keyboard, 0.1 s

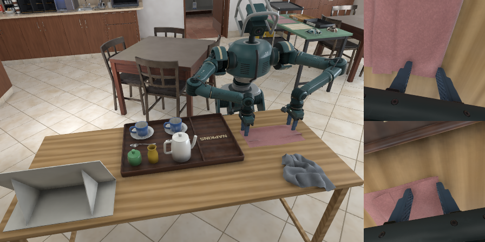R 330 849 1136, 1 100 0, -14 0 99, 45. L 611 849 1178, 0 100 1, -14 -1 99, 45. Base. Camera 863, -2 56 83, 100 4 0

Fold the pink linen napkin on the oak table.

R> f2 L> f1
